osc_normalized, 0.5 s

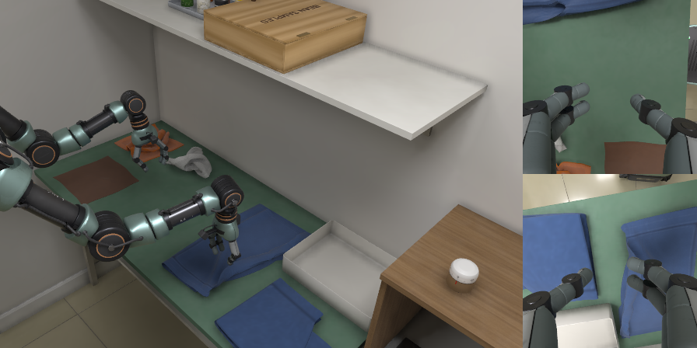R 590 -307 211, -1 5 -100, -11 99 5, 40, tips 0 -29 145, 12 28 147, -12 28 147. L 583 180 241, 15 -18 -97, -99 -8 -13, 47, tips 0 33 146, 12 -31 147, -12 -31 147. Base. Camera 76 -1220 1243, 46 67 -58, 84 -54 4

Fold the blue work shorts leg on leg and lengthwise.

[-0.003, -0.005, 0.000, 0.000, 0.000, 0.000, 0.37, 0.000, 0.000, 0.000, 0.000, 0.000, 0.000, 0.000, 0.000, 0.000, -0.003, -0.005, 0.003, 0.000, 0.000, 0.000, 0.24, 0.000, 0.000, 0.000, 0.000, 0.000, 0.000, 0.000, 0.000, 0.000, -0.411, -0.219, 0.204]
